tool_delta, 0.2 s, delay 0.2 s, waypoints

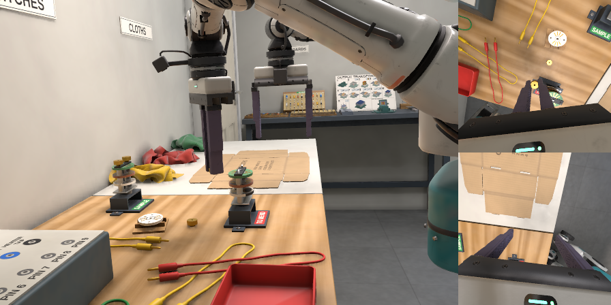R 129 142 1099, 0 100 0, 98 0 -18, 114. L -38 162 813, 0 100 1, -32 0 95, 18. Base. Camera 294, -1 17 99, 100 6 0

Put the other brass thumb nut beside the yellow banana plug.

R363456500501499500467 L582429568501500637482 B500500500
